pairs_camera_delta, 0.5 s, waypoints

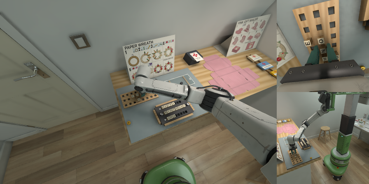R 28 9 699, 0 48 88, 34 82 -45, 28. Base. Head -20 61. Camera 671, 0 -49 -87

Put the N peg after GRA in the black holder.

position x=+0 y=+0 z=+0 rotation rx=-0.1 ry=+0.0 rz=-0.1 grip=-20 | base forward=+0 left=+0 turn_left=+0.0 | head pan=+0.1 tilt=+0.0
